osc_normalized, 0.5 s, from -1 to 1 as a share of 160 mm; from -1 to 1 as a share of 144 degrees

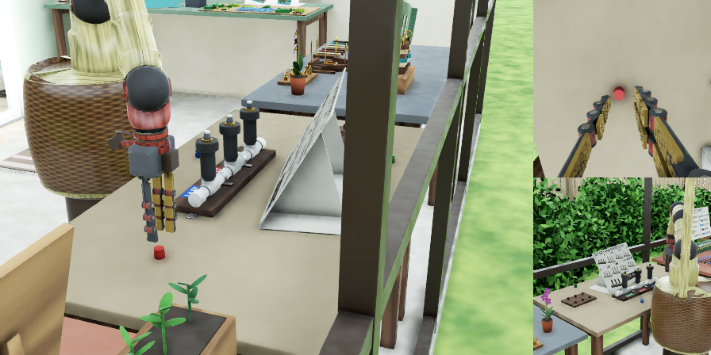R 354 -674 66, -1 1 -100, 27 96 1, 36. Base. Camera 666 -1770 633, -8 92 -38, 100 9 -1

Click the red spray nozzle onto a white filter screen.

[-0.003, -0.023, -0.029, 0.000, 0.000, 0.000, 0.46, 0.000, 0.000, 0.000]
